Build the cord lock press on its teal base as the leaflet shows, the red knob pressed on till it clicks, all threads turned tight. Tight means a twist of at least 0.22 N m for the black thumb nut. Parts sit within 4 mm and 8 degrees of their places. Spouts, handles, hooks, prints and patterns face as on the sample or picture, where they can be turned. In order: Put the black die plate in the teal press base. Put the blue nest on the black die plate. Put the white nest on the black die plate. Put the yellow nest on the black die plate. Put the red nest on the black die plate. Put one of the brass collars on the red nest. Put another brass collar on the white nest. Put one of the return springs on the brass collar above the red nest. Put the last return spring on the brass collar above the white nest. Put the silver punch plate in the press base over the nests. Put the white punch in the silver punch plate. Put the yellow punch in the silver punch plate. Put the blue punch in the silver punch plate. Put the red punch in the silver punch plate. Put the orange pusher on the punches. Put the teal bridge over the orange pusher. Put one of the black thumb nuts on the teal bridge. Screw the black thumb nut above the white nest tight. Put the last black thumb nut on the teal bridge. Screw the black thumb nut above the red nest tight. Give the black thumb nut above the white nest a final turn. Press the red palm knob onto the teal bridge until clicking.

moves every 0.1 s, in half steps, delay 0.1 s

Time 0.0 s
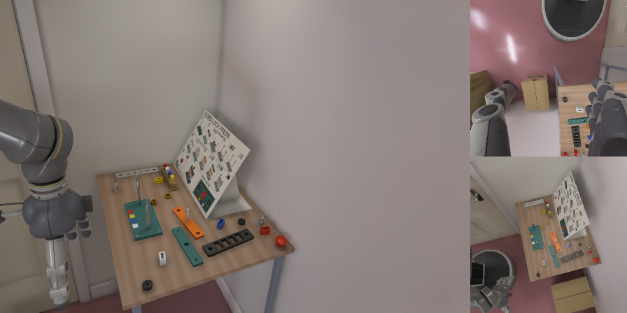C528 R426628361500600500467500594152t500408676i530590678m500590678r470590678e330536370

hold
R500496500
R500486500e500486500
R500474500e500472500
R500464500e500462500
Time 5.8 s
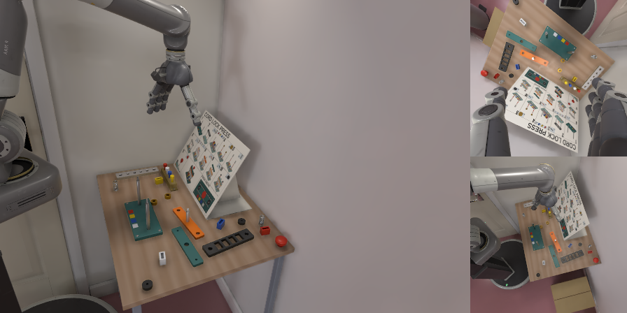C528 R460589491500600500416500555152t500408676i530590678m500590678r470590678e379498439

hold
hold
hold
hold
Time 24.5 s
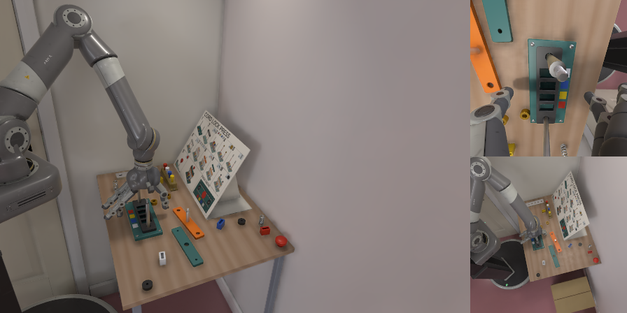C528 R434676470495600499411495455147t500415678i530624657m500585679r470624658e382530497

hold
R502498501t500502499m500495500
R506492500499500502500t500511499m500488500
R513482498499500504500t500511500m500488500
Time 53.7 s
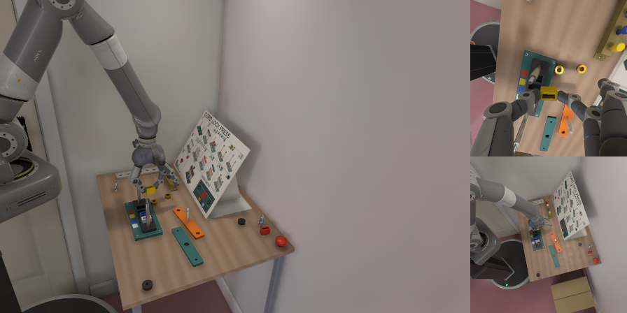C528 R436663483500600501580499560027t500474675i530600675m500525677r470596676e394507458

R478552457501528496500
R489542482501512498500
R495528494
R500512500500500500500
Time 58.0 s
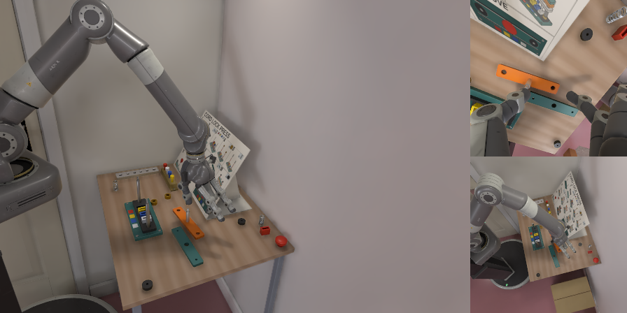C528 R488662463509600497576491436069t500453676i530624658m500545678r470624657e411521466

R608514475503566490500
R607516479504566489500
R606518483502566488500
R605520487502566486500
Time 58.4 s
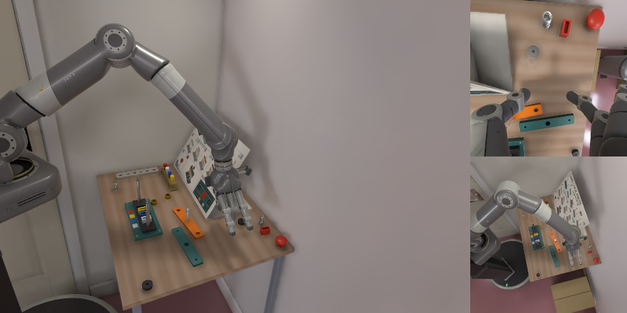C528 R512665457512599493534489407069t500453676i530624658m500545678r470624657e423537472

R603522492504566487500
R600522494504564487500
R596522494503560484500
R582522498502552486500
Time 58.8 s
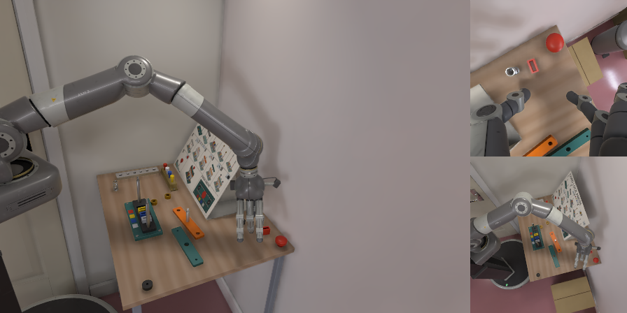C528 R535670455516598488484491402069t500453676i530624658m500545678r470624657e433558475

R565518499504542489500
R545514497503528490500
R526508498502516492500
R513502500501508496500
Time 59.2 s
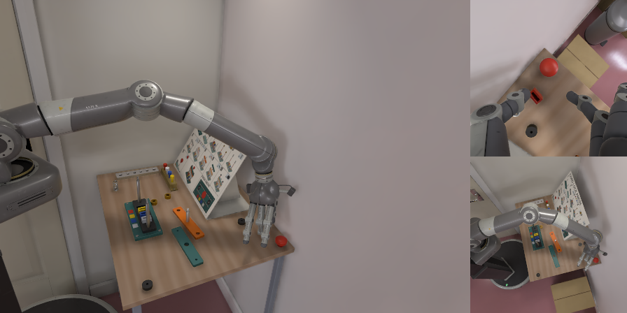C528 R547674455519597485457494410069t500453676i530624658m500545678r470624657e440575472

hold
hold
hold
R498506499
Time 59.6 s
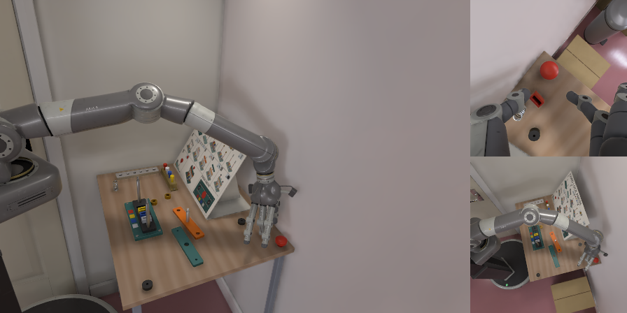C528 R548674455519597485454495411069t500453676i530624658m500545678r470624657e441577471

R498516499
R498522499
R500522500499498497500
R500522500
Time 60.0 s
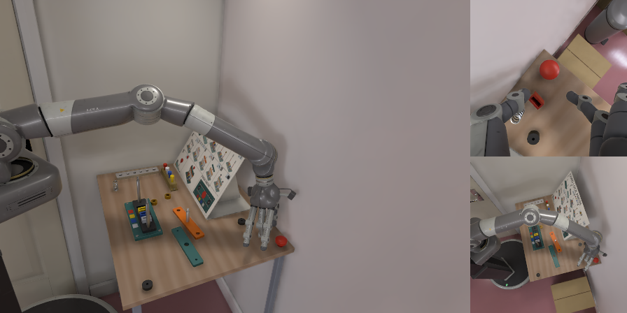C528 R548677455519597485455495411069t500453676i530624658m500545678r470624657e441578471

R497520501500500500500
R492516498
R487510496
R483504495
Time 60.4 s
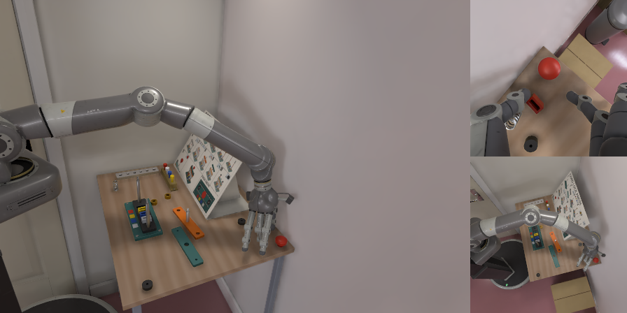C528 R547682454520597484455495411069t500453676i530624658m500545678r470624657e441580472

R481500494
R479500493
R477500493
R476500495
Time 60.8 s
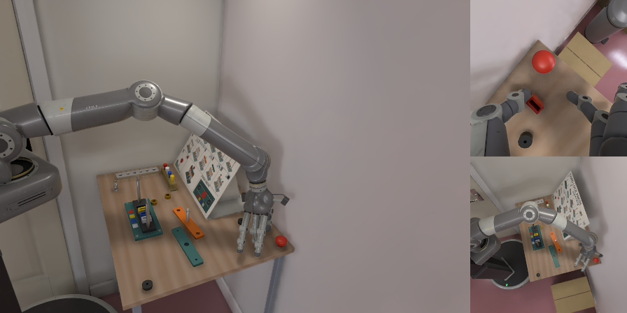C528 R543682453520597485455495411069t500453676i530624658m500545678r470624657e439576475

R476500495
R479498493
R481496494
R490492497
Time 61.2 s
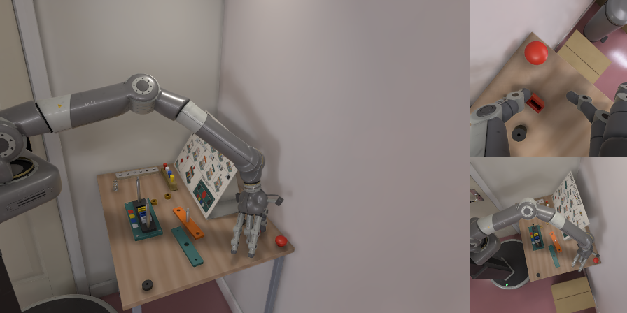C528 R538682452520597485455495411069t500453676i530624658m500545678r470624657e437571477

R500488500
R503490499
R502496501
hold
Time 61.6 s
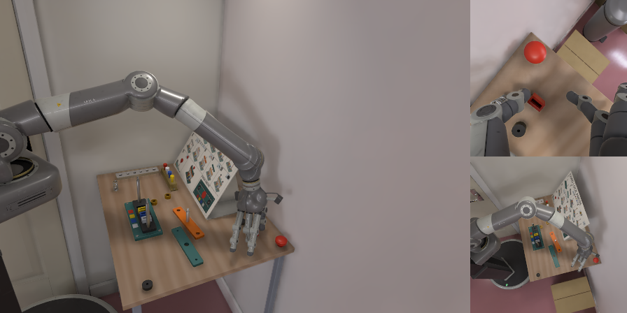C528 R537680452520597485455495411069t500453676i530624658m500545678r470624657e436569477

hold
R500490500
R500480500500502500500t500504500m500496500
R499472504504510501500t500512500m500488500
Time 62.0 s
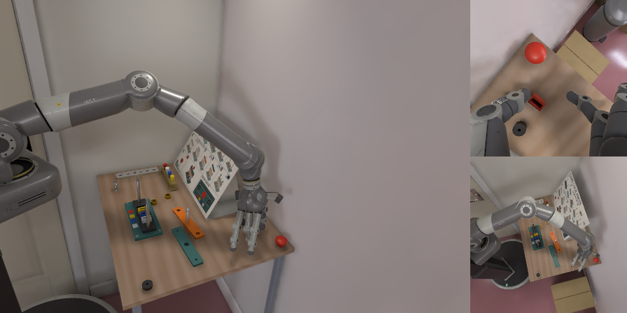C528 R538678452520597484455495411069t500453676i530624658m500545678r470624657e436569477

R498470508509522505500t500512500m500488500
R498476512514534509500t500502500m500498500
R499486516515544511500t500506499i500499501m500492498r500499502
R498494518517550514500t500501500i500500499m500498500r500501500
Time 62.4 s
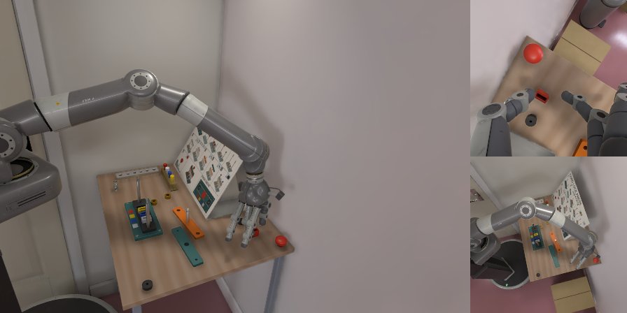C528 R537673454513598489438499422051t500461676i530624658m500536678r470624657e436568476

R497500518516552516500t500506499i500499501m500492499r500497503
R497500516512546514500t500502500i500501499m500500501r500500499
R498500512508536513500t500504499i500502498m500495499r500499500
R499500510506524508500t500501501i500503497m500502501r500502498
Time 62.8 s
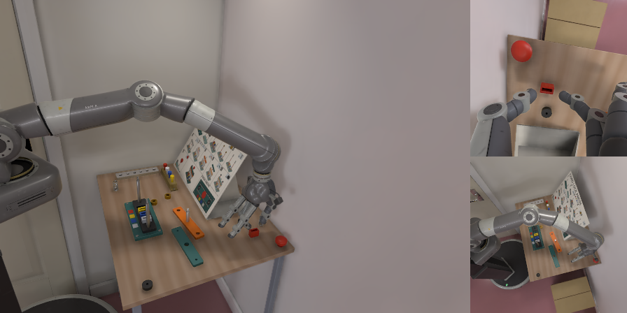C528 R536672458500600496414498449042t500465675i530622659m500530678r470623658e441575470

R498500506503514505500i500503497
R499500502501506503500i500505496
Rm500501500
Ri500503497
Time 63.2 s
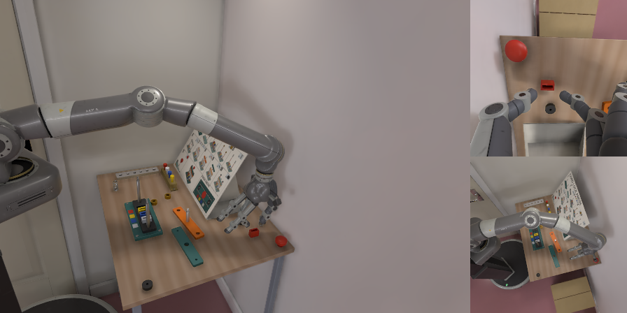C528 R536673459496600498409496458042t500466676i530623658m500532678r470625657e443578467

hold
hold
R500510500
R500520500
R500530500
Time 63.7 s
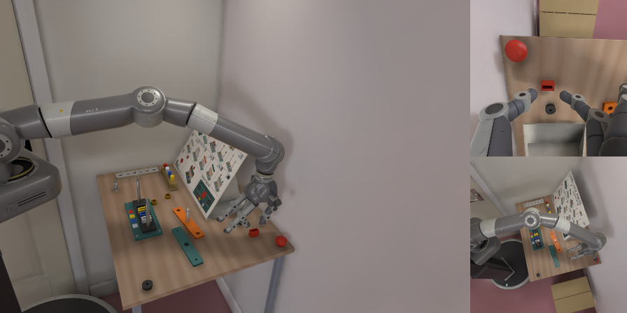C528 R536673459496600498410496457042t500466676i530625656m500532678r470625657e444578467

R500532500
R500528500
R500522500t500505500m500496500
R500512500t500506500m500495500
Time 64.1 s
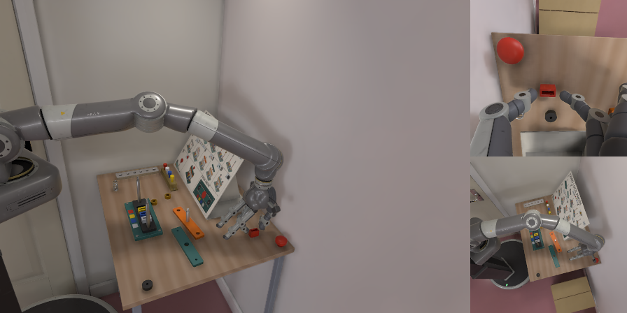C528 R536680459496600498410495457042t500466676i530625656m500532678r470625657e444582466

R500506500t500506500m500495500
Rt500506500m500495500
Rt500505500m500495500
Rt500502499i500499501m500497499
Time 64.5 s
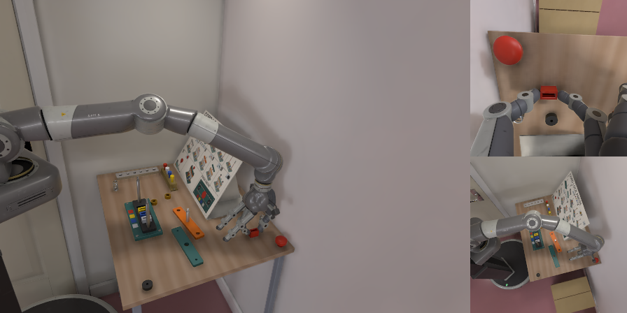C528 R536682459496600498410496457031t500472676i530625656m500527678r470625657e445583466

Rt500506498i500495504m500491497r500496504
Rt500510496i500493506m500484494r500493506
Rt500512496i500493506m500483494r500493506
R500498500t500512496i500492506m500483494r500492506
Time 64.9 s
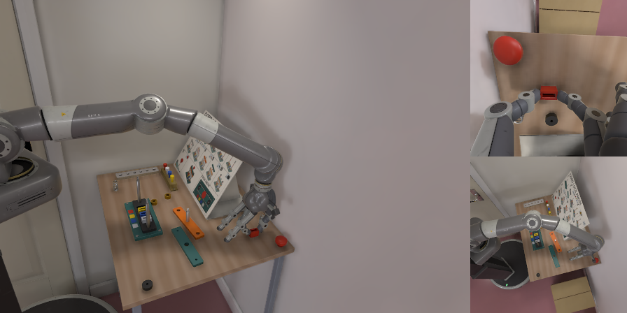C528 R536682459496600498410496457028t500474676i530620661m500525677r470620661e445583466

R500490500i500492506r500492506
R498478499500498500500i500492506r500492506
R489460501502492501500i500492505r500492505
R480446502503484499500i500492505r500492505
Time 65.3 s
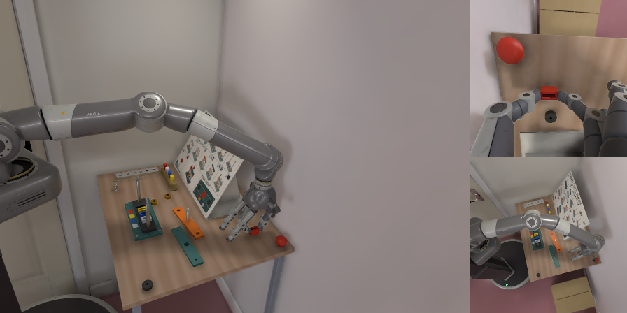C528 R536679459496600498410496456027t500474676i530611668m500525677r470611668e444582467

R460446502503468499500i500492505r500492505
R439456500503452499500i500492505r500492505
R426468502504442499500i500493504r500493504
R420474502504436499500
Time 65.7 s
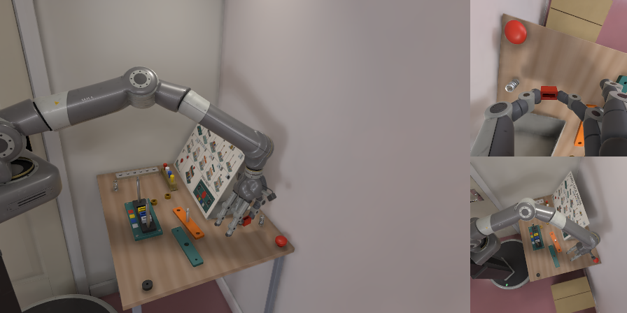C528 R526668459498600500426499433027t500474676i530601674m500525677r470601674e438565473

R418480502503434499500
R419482504503434499500
R420486507503434499500
R422488509503434499500
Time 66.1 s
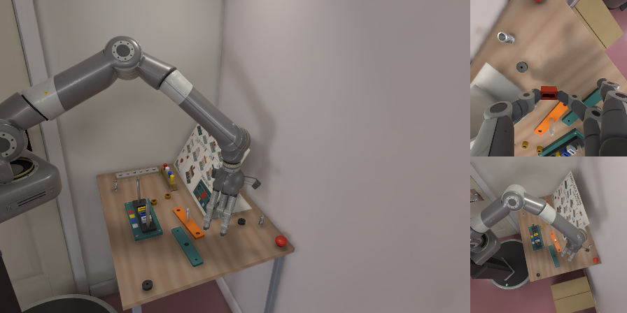C528 R508664460500600503468503405027t500474676i530598675m500525677r470598675e427545475

R423488512501436498500
R424488516501436498500
R424492520498434499500
R424494520498436499500
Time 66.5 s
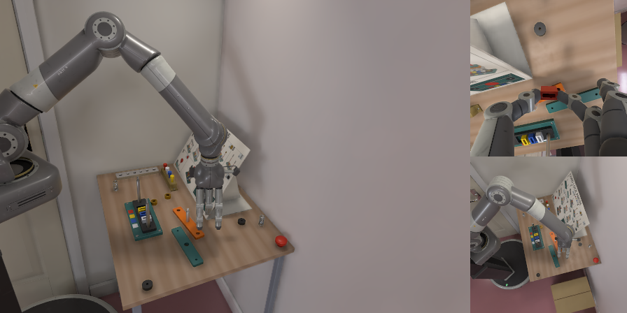C528 R491662463501600504518504402027t500474676i530598675m500525677r470598675e417530471

R424496520501436498500
R424496520501436498500
R424498520499436497500
R423502524499434497500
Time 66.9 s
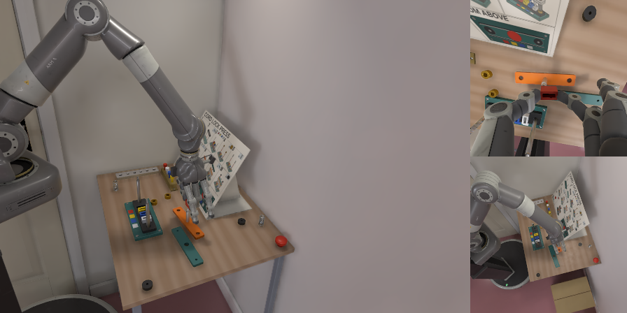C528 R474661468502600504563502422027t500474676i530598675m500525677r470598675e408520467

R423504524498434499500
R424504522498436499500
R424504522499436497500
R424504522499436497500
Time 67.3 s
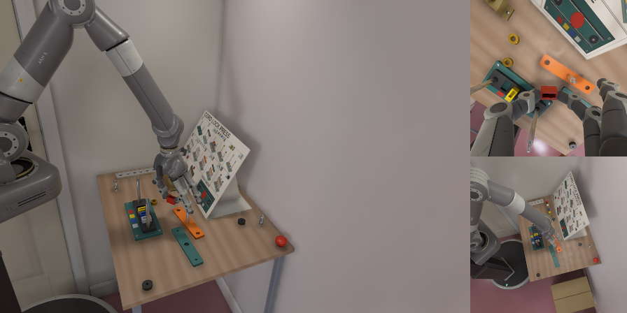C528 R457662473502600503593499463027t500474676i530598675m500525677r470598675e400513462

R424506522499436497500
R424510522498436499500
R424516522498438499500
R428522522499442497500
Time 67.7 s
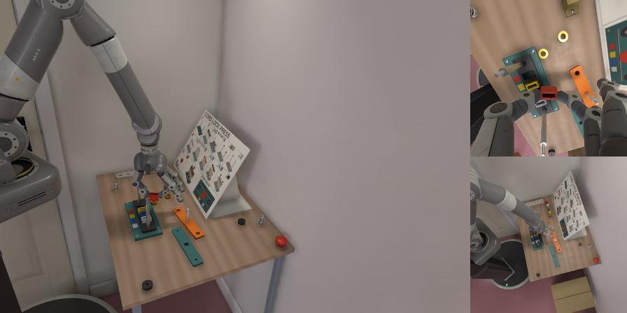C528 R440664478503600503599497512027t500474676i530598675m500525677r470598675e394508459

R444532518499452497500
R460540513500466500500
R479538506499482502500
R493526502
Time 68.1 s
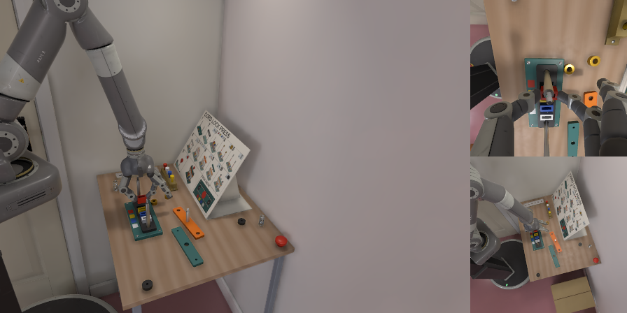C528 R429671481503600503590496543027t500474676i530598675m500525677r470598675e395509461

R497512501
hold
R501500498
hold
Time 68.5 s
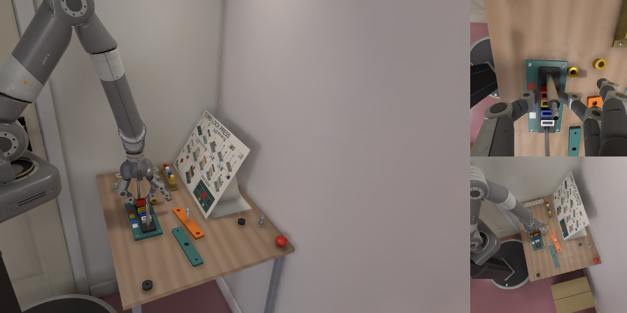C528 R429674481503600503590496544027t500474676i530598675m500525677r470598675e398511463

hold
R503502499501500498500
R503504497
R501506498
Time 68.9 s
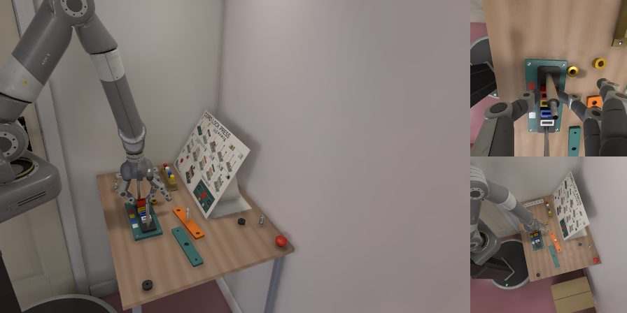C528 R429674481504600503590495544027t500474676i530598675m500525677r470598675e398512463

R500508500
R500510500
R500510500
R500508500
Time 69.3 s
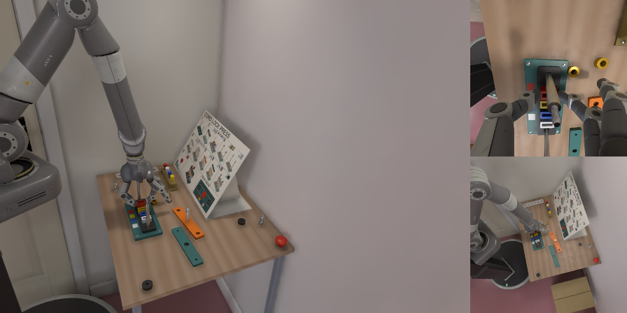C528 R429676481503600503590495544027t500474676i530598675m500525677r470598675e400513463

R500506500
R500504500
hold
hold
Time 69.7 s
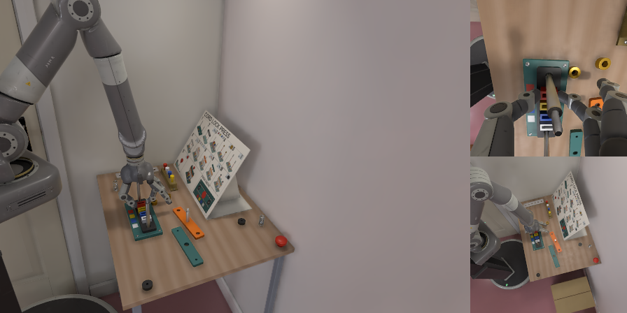C528 R429677481504600503590495544027t500474676i530598675m500525677r470598675e401514464

R500502500t500509497i500499500m500487496r500499500
R500504500t500503499m500495499
Rt500499500i500501500m500501500r500501500
Rt500498500i500501500m500502500r500501500
Rt500497500m500503500
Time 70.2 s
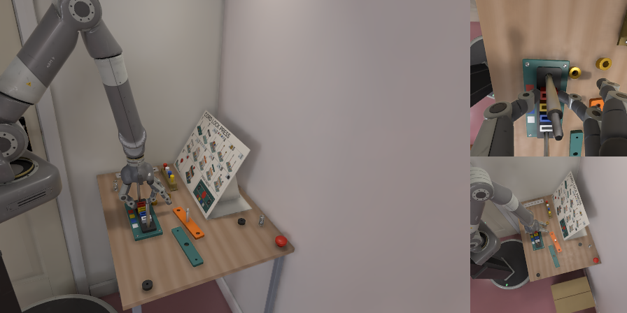C528 R429678481504600503590495544030t500473676i530598675m500526678r470599675e401514464

Rt500496500m500504500
Rt500494500i500513492m500504500r500512492
Ri500515491r500519488
R500498500t500497500i500515490m500501500r500520487
